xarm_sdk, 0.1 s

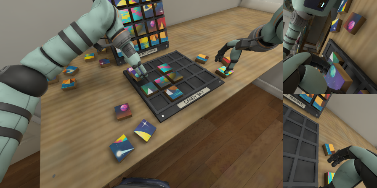R 604 -269 85, 0 -1 -100, 100 0 0, 61, tips 12 2 104, 18 76 106, 3 76 106. L 573 43 61, 20 -27 -94, 80 60 -1, 45, tips 14 -8 105, 17 -66 105, 4 -66 105. Base. Head 4 32. Camera 259 5 332, 61 6 -79, 7 -100 -3
right.set_servo_cartesian([604.5, -269.3, 84.6, -179.7, 0.3, 90.3])
right.set_gripper_position(646)
right.move_thumb(12.5, 2.3, 104.5)
right.move_index(18.1, 76.1, 105.6)
right.move_middle(3.2, 76.1, 105.5)
left.set_servo_cartesian([572.6, 43.1, 61.1, -179.6, 19.8, 127.1])
left.set_gripper_position(472)
left.move_thumb(14.0, -8.4, 104.7)
left.move_index(17.3, -65.7, 105.3)
left.move_middle(3.7, -65.8, 105.2)
base.move(0.0, 0.0, 0.0)
head.move(4.3, 32.4)

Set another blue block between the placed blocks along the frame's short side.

right.set_servo_cartesian([604.4, -269.1, 84.7, -179.7, 0.3, 90.3])
right.set_gripper_position(648)
right.move_thumb(12.6, 1.9, 104.4)
right.move_index(18.1, 76.4, 105.6)
right.move_middle(3.3, 76.3, 105.6)
left.set_servo_cartesian([571.5, 40.9, 50.4, -179.8, 19.9, 124.7])
left.set_gripper_position(316)
left.move_thumb(14.9, -26.7, 102.6)
left.move_index(17.7, -55.5, 104.1)
left.move_middle(3.1, -59.1, 104.2)
base.move(0.0, -0.1, 0.0)
head.move(4.3, 32.3)
